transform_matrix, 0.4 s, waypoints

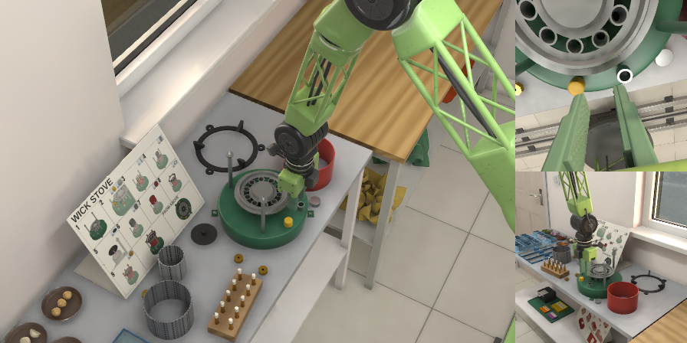R 717 -80 96, 0 0 -100, 0 -100 0, 27. Base. Camera 247 899 1445, 33 -57 -75, -86 -51 0
matrix: 1.000 0.005 0.002 0.717 0.005 -1.000 0.002 -0.080 0.002 -0.002 -1.000 0.096; gripper: 0.027
base: 0.000 0.000 0.000

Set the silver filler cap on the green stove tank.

matrix: 1.000 0.004 0.001 0.717 0.004 -1.000 0.002 -0.080 0.001 -0.002 -1.000 0.096
base: 0.000 -0.027 0.000
